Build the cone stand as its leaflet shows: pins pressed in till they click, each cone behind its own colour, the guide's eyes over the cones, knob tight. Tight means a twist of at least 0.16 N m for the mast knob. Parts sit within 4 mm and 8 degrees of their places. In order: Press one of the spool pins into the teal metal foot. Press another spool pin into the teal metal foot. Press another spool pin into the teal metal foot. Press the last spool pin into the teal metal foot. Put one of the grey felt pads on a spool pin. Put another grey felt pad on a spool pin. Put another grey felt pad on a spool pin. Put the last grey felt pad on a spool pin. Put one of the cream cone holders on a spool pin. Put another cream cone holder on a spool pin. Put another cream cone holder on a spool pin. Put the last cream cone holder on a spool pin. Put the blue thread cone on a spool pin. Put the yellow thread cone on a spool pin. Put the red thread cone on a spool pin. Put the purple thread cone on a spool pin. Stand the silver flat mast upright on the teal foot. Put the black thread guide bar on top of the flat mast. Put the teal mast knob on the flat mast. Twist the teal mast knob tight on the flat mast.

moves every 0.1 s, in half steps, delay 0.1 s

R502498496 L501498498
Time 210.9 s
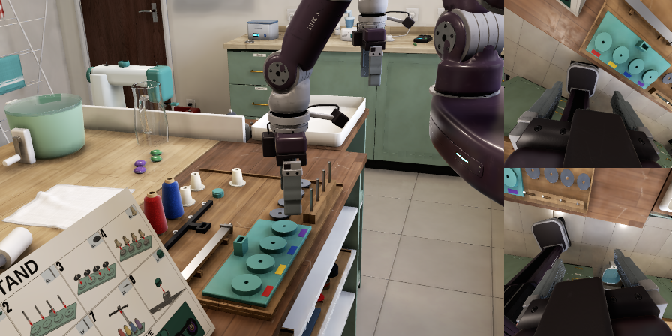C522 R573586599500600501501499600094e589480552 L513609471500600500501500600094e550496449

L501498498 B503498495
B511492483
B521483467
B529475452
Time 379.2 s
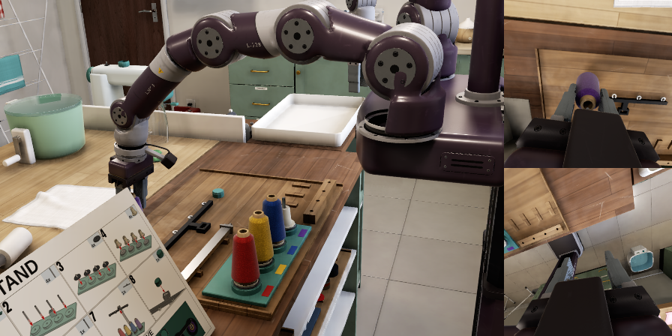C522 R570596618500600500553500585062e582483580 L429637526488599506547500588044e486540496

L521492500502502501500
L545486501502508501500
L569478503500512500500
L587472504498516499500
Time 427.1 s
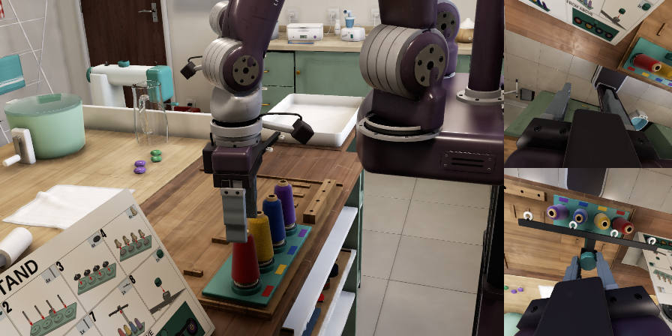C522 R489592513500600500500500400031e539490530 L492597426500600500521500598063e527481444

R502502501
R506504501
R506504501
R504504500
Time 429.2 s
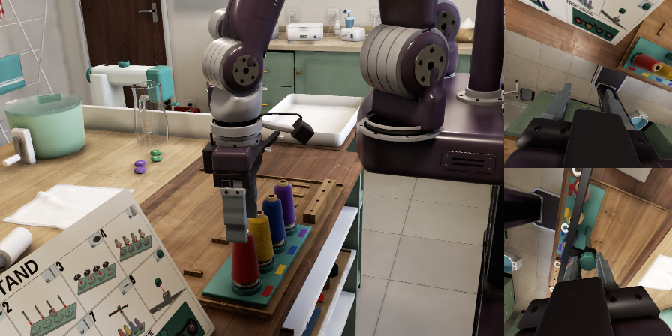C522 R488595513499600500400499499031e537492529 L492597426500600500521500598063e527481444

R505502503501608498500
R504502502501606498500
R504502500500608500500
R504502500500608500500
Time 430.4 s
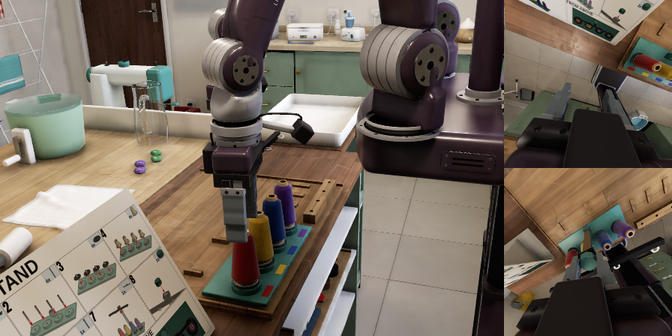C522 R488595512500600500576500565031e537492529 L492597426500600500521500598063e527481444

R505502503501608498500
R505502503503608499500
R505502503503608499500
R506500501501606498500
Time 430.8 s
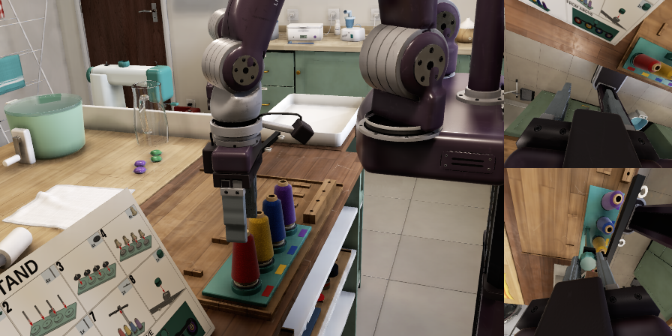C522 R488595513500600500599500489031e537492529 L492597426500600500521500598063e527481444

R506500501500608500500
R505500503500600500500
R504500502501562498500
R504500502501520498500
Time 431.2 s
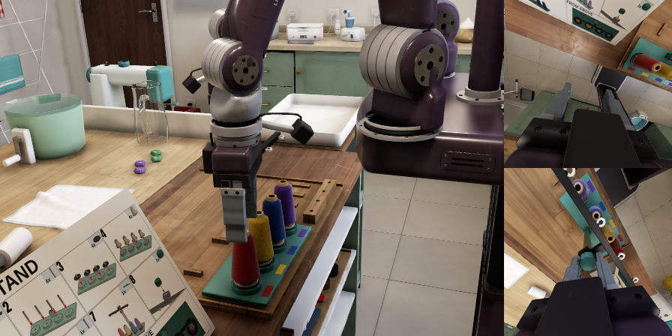C522 R489595513499600500561500421031e537492529 L492597426500600500521500598063e527481444

hold
hold
R504500500500454500515
R504500500498408499508
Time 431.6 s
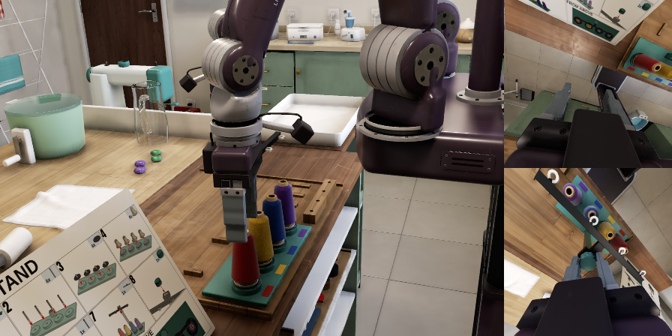C522 R489595513500600500554500416031e537492529 L492597426500600500521500598063e527481444

R504500502498390499500
R501498503498390499500
R502498501500392500500
R502498501500392500500
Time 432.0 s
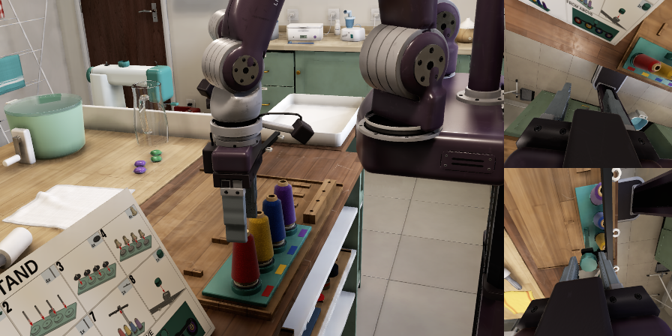C522 R489596513500600500597500476039e537493529 L492597426500600500521500598063e527481444

R504498502498394499500
R504498502498394499500
R502498501500392500500
R502498501500392500500
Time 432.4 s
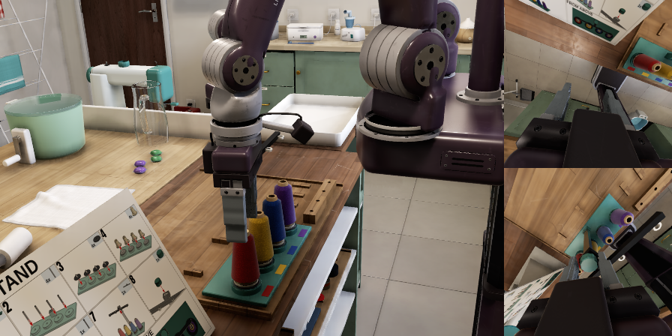C522 R489596513500600500584500555039e537493529 L492597426500600500521500598063e527481444

R504498500499392497500
R504498502499392497500
R504498502500394500500
R504498502500392500500
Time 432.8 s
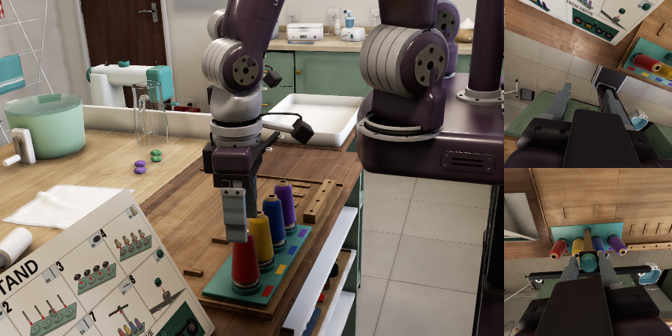C522 R489595513501600500516500599039e537493529 L492597426500600500521500598063e527481444

R504498502498392499500
R502498501498394499500
R502498501500394500500
R504498500500392500500
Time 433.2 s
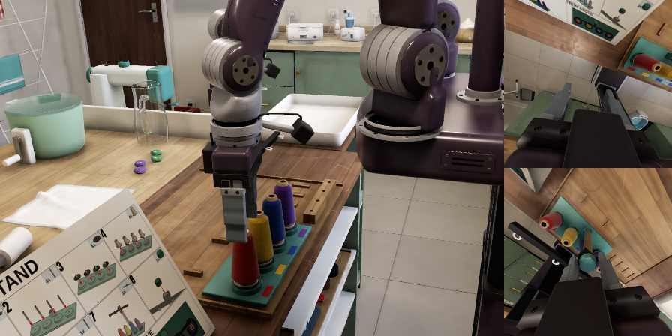C522 R489595513500600500438500578039e537493529 L492597426500600500521500598063e527481444

R504498500498392499500
R502498501498394499500
R502498501500394500500
R504498502500392500500
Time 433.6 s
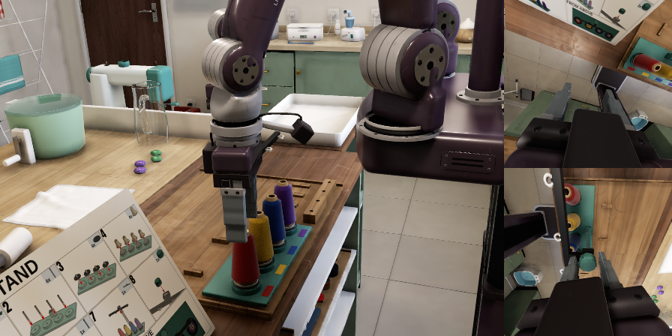C522 R489595513500600500400500507039e537493529 L492597426500600500521500598063e527481444

R504498502500392500500
R504498502498392499500
R502498501498392499500
R502498501497392501500
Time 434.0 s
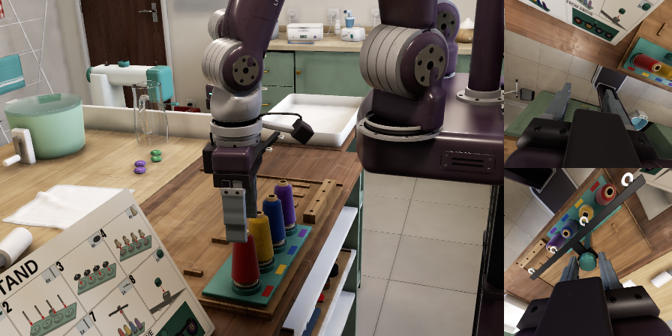C522 R489595513500600500427500431039e537493529 L492597426500600500521500598063e527481444

R504498502497394501500
R504498502500400500500
R502498501500438500500
R502498501500480500500
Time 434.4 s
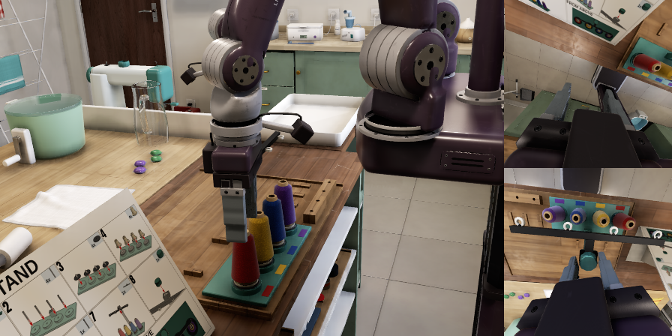C522 R489595513500600500499500400039e538493529 L492597426500600500521500598063e527481444

hold
hold
R504498500499546502495
R504498500499592502500
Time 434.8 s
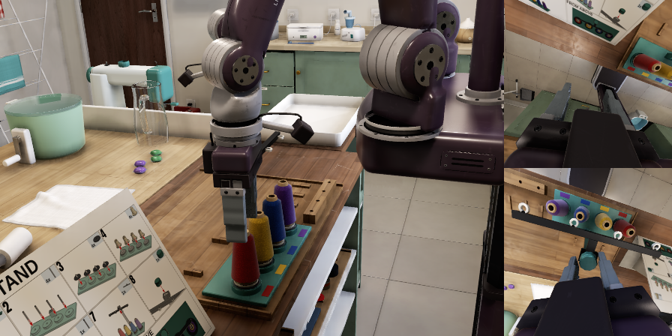C522 R489595513500600500508500400039e537493529 L492597426500600500521500598063e527481444

R504498502500608500495
R504498502502608501500
R502500501502606501495
R502500501500608500500
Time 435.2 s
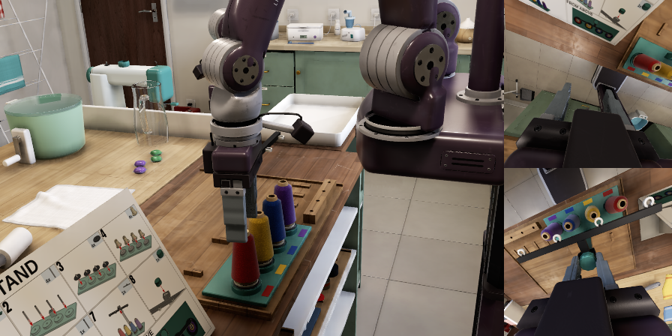C522 R489595513500600500438500422031e538493529 L492597426500600500521500598063e527481444

R504500502500608500500
R504500502502608501500
R504500502503606499500
R504500502500608500500
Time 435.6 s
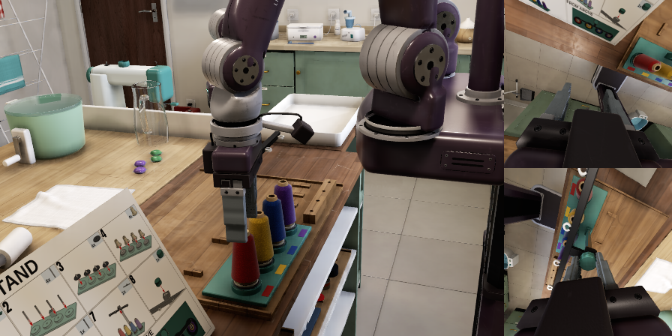C522 R489595513499600500400499493030e538493529 L492597426500600500521500598063e527481444

R504500502500608500500
R504500502500606500500
R504500502502606501500
R504500502502608501500
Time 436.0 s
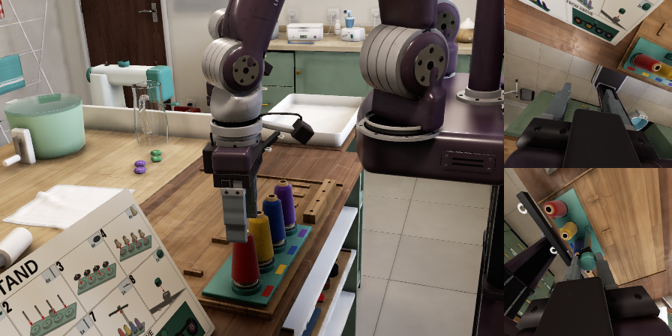C522 R489595513500600500427500569030e538493529 L492597426500600500521500598063e527481444

R502500501502610501500
R502500501502608501500
R504500502502608501500
R504500502500608500500
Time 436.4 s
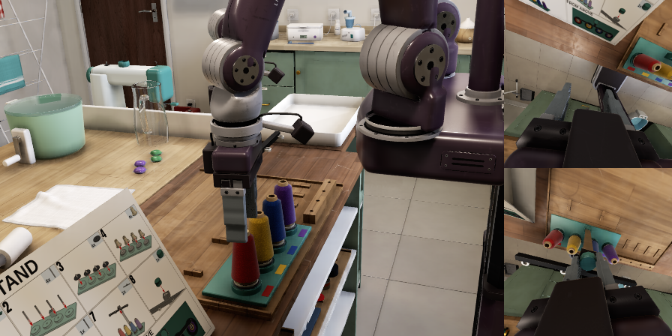C522 R489595513500600500501500600030e538493529 L492597426500600500521500598063e527481444

R504500502500608500500
R504500502502608501500
R504500502502608501504
R504500502500608500500
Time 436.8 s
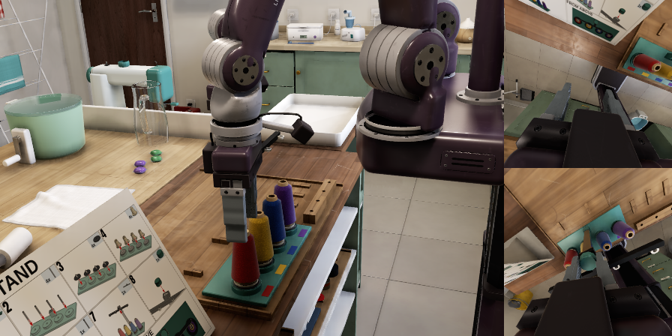C522 R489595513500600500575500567030e538493529 L492597426500600500521500598063e527481444

R504500502500608500500
R504500502501608498500
R504500502501608498500
R504500500500606500500
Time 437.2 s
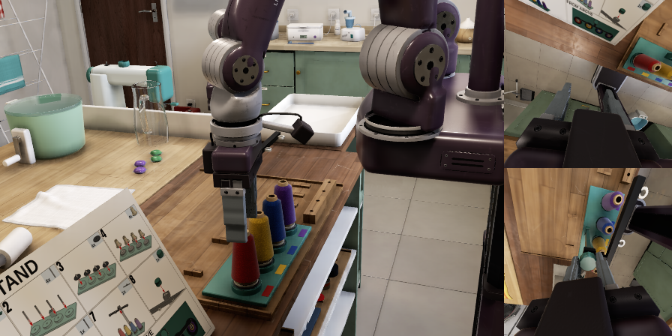C522 R488595513500600500599500489030e538493529 L492597426500600500521500598063e527481444

R506500501502606501500
R504500500502602501500
R504500502500562500500
R504500502500520500500
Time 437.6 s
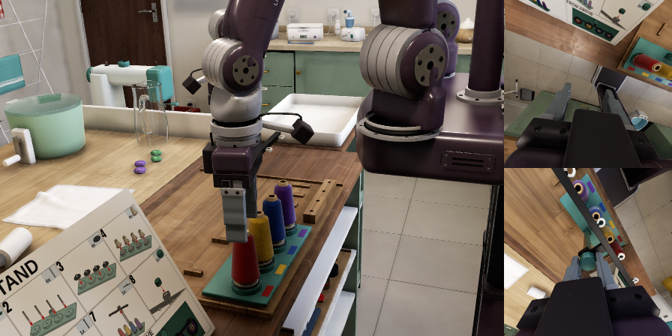C522 R489595513500600500562500421030e538493529 L492597426500600500521500598063e527481444

R504500502500504500500
hold
R502500501500492500515
R502500501500452500509
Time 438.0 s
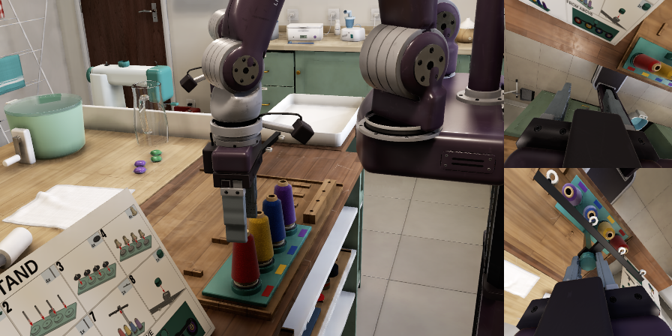C522 R489595513500600500554500416030e538493529 L492597426500600500521500598063e527481444

R504500502500412500500
R504498502500396500500
R502498501498392499500
R502498501498394499500
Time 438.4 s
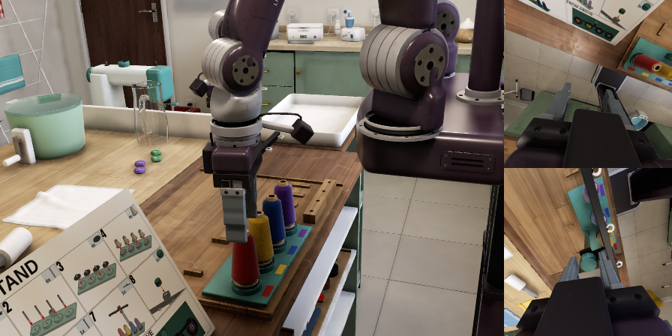C522 R489596513500600500590500457039e538493529 L492597426500600500521500598063e527481444

R504496502500394500500
R504496502500392500500
R502498501498392499500
R502498501498392499500
